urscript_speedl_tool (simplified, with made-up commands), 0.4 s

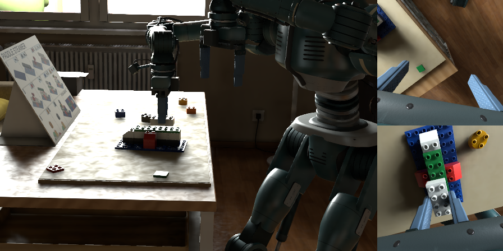R -62 423 1691, 1 100 -1, 10 0 100, 30. L 83 266 1469, 0 100 0, 61 0 -79, 110. Base. Camera 520, 1 25 97, 100 -2 0

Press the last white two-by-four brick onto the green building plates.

right: speedl(in_tool([-0.008, 0.008, 0.027, 0.00, 0.03, 0.01]), a=5)
right: rq_move(255)
left: speedl(in_tool([0.000, 0.000, 0.000, 0.00, 0.00, 0.00]), a=5)
left: rq_move(0)
set_base([0.000, 0.000, 0.000])
